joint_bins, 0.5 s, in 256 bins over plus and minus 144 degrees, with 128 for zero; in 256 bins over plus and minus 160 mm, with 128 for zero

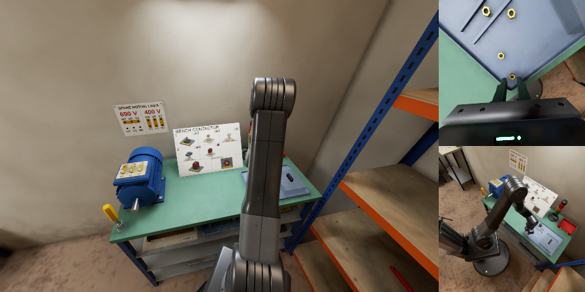R joints -13 44 104 1 31 15, 473 33 47, -1 1 -100, -5 -100 -1, 21. Torso joints 482. Base. Camera -87 33 739, 75 31 -59, 38 -93 0

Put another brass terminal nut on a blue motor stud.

128 129 128 128 127 128 48 128 128 128 128
